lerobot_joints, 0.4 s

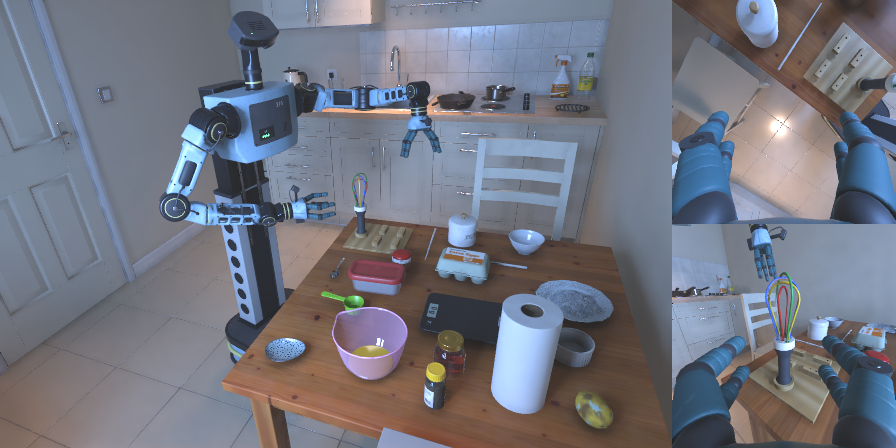R joints -15 40 -51 117 36 15 66, 320 24 160, 61 79 -1, 79 -61 0, 79, tips 19 -48 131, 19 48 131, -19 48 131, -19 -48 131. L joints 63 66 -52 93 -97 93 -108, 514 367 283, 14 -12 -98, -64 -77 0, 112, tips 19 66 132, 19 -66 131, -19 -66 131, -19 67 131. Torso joints 734. Base. Camera 1205 -1061 788, -55 70 -45, 80 59 -7
{"right_j1.pos": -15.4, "right_j2.pos": 39.7, "right_j3.pos": -51.4, "right_j4.pos": 117.3, "right_j5.pos": 35.6, "right_j6.pos": 14.7, "right_j7.pos": 65.6, "right_grip.pos": 71, "right_thumb_x.pos": 18.7, "right_thumb_y.pos": -47.9, "right_thumb_z.pos": 131.2, "right_index_x.pos": 18.6, "right_index_y.pos": 47.7, "right_index_z.pos": 131.4, "right_middle_x.pos": -18.6, "right_middle_y.pos": 47.5, "right_middle_z.pos": 131.1, "right_ring_x.pos": -18.6, "right_ring_y.pos": -47.8, "right_ring_z.pos": 131.1, "left_j1.pos": 62.9, "left_j2.pos": 65.9, "left_j3.pos": -52.2, "left_j4.pos": 92.6, "left_j5.pos": -97.3, "left_j6.pos": 93.1, "left_j7.pos": -107.6, "left_grip.pos": 100, "left_thumb_x.pos": 19.1, "left_thumb_y.pos": 66.2, "left_thumb_z.pos": 131.5, "left_index_x.pos": 18.6, "left_index_y.pos": -65.9, "left_index_z.pos": 131.3, "left_middle_x.pos": -18.6, "left_middle_y.pos": -65.8, "left_middle_z.pos": 131.4, "left_ring_x.pos": -18.6, "left_ring_y.pos": 66.6, "left_ring_z.pos": 131.1, "t1.pos": 733.6, "forward.pos": 0.0, "left.pos": 0.0, "turn_left.pos": 0.0}

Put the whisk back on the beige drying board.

{"done": true}
